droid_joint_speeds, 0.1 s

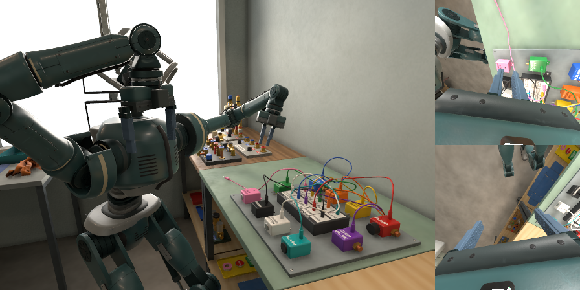R joints 156 45 -110 107 -38 105 -119, 300 -189 367, 0 0 -100, 0 100 0, 110. L joints -17 90 44 105 121 -116 -32, 301 412 219, -14 -33 -93, 83 47 -30, 19. Torso joints 297. Base. Camera 750 -601 519, -54 80 -27, 83 55 -3

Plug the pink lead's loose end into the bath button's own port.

[-0.03, -0.05, 0.08, -0.12, 0.02, 0.09, 0.00, 0.00, -1.97, 0.03, 1.99, 0.03, 0.06, -0.08, -0.40, 0.83, -0.032, 0.000, 0.000, 0.00]
